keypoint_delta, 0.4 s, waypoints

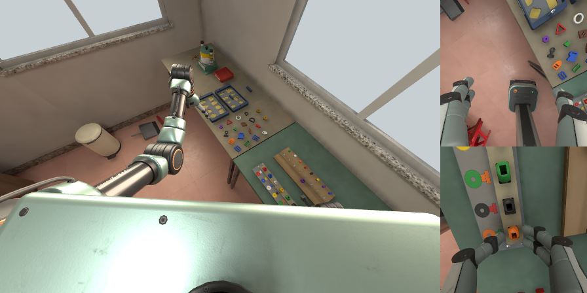R 415 815 42, 8 100 2, 89 -8 44, 27, tips 0 -23 145, 12 21 147, -12 21 146. L -138 591 489, 0 100 0, 100 0 -5, 126, tips 0 75 145, 12 -74 147, -12 -74 147. Base. Camera 853, 0 88 47, 100 0 0

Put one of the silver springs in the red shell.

R500474500496501499504501503t500500500i500500500m500500500 L500500500500500500500500500 B500500500
